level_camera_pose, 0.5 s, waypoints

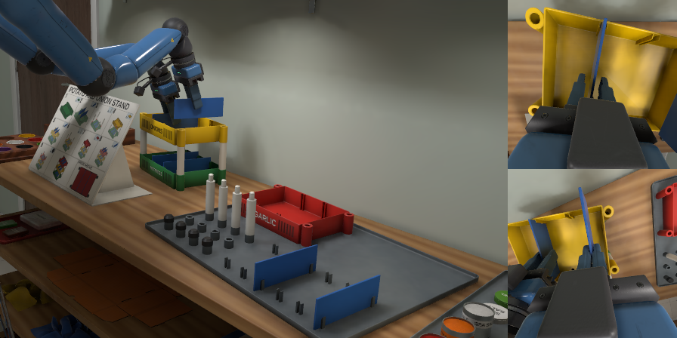R -158 278 1675, 27 94 19, 57 0 -82, 7. L -239 347 1779, 28 94 19, 56 0 -83, 28. Base. Camera 527, 2 27 96, 100 -6 0
R461569669527594519557500418007 L440587695528594519556500417028 B500500500

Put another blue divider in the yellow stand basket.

R460569669527594519557500418000 L438575697
